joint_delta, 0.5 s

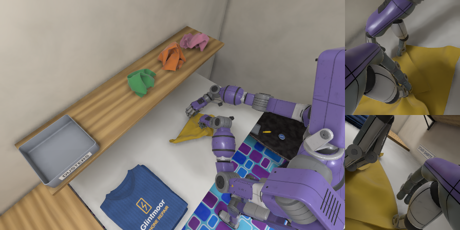R joints 76 18 -50 30 117 -58 -95, 628 -91 804, 15 39 -91, 32 85 42, 26, tips 13 26 124, 21 68 126, 4 68 125, -13 68 122. L joints 53 2 -49 91 1 -79 39, 507 -73 822, 0 -1 -100, -98 21 0, 0, tips 14 -48 123, 23 -54 124, 4 -58 124, -13 -54 121. Torso joints 449. Base. Camera 288 509 1826, 36 -42 -83, -76 -65 0

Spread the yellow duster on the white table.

R500499501496501499497503t502498501i500501499m500501500 L485520505569503454497501t507462475i497521489m500509496r500500500 B500500500
